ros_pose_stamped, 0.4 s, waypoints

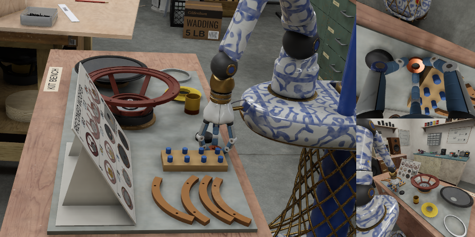R 339 205 27, 0 0 -100, 16 99 0, 36, tips 0 -26 146, 22 13 146, -22 13 146. Base. Camera 660 1609 796, -13 -89 -43, -99 11 7
pose: {position: {x: 0.3390, y: 0.2053, z: 0.0267}, orientation: {x: -0.078, y: -0.997, z: 0.000, w: 0.002}}
gripper: {position: 0.0356}
thumb: {thumb_x: 0.0000, thumb_y: -0.0260, thumb_z: 0.1462}
index: {index_x: 0.0223, index_y: 0.0130, index_z: 0.1460}
middle: {middle_x: -0.0221, middle_y: 0.0128, middle_z: 0.1460}
base: {forward: 0.0000, left: 0.0000, turn_left: 0.000}

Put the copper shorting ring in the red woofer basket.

pose: {position: {x: 0.3570, y: 0.1893, z: 0.0854}, orientation: {x: -0.079, y: -0.997, z: -0.001, w: 0.001}}
gripper: {position: 0.0210}
thumb: {thumb_x: 0.0000, thumb_y: -0.0179, thumb_z: 0.1433}
index: {index_x: 0.0124, index_y: 0.0075, index_z: 0.1420}
middle: {middle_x: -0.0123, middle_y: 0.0074, middle_z: 0.1419}
